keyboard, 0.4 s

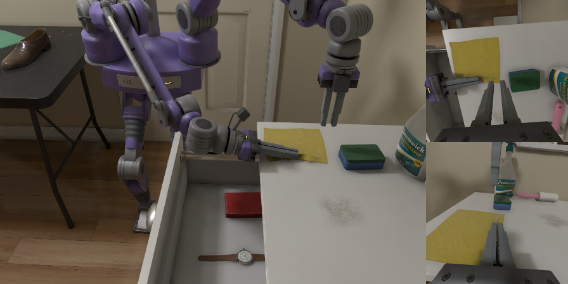R 200 585 761, 97 22 -3, -3 0 -100, 2. L 278 495 775, 0 100 0, 100 0 -3, 14. Camera 797, 0 58 81, 100 1 0

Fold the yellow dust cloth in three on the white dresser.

R> d1 r13 w6 k21 j1 z2
